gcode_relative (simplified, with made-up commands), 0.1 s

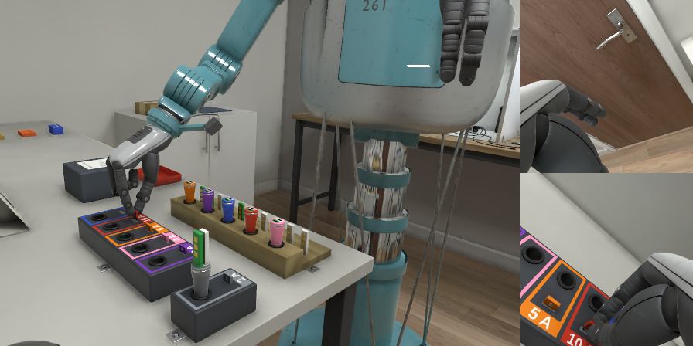R 458 -355 66, 6 -2 -100, 88 -47 6, 0, tips 15 40 124, 17 53 126, 6 45 63. L 464 92 310, 0 0 -100, -100 0 0, 96, tips 15 12 123, 21 -106 124, 4 -106 125. Base. Camera 947 70 313, -89 -36 -28, -39 92 4

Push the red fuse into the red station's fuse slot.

T1 G91 G1 X0.0 Y-1.0 Z-1.1 A-0.1 B-0.5 C-2.0 S0.0
